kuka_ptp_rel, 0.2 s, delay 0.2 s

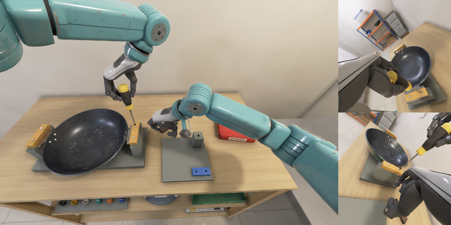R joints 62 24 -64 106 56 -71 9, 459 3 142, 0 0 -100, 48 88 0, 23, tips 16 21 106, 17 73 108, 6 44 74. L joints 122 3 -118 69 110 -111 157, 508 123 295, 0 0 -100, 22 -98 0, 23, tips 16 -26 125, 24 -64 126, 7 -63 126. Torso joints 321. Base. Head -3 46. Camera 144 -4 578, 70 -4 -72, -5 -100 0

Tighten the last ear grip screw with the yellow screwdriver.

R: PTP_REL {A1 0.14, A2 0.05, A3 0.10, A4 0.15, A5 0.11, A6 -0.15, A7 0.07}
L: PTP_REL {A1 3.74, A2 5.51, A3 0.08, A4 13.65, A5 -9.63, A6 9.33, A7 -14.75}
L: GRIP(7.6)
L: SET_thumb({thumb_x 1.0, thumb_y -1.1, thumb_z -0.5})
SET_torso({t1 -1.3})
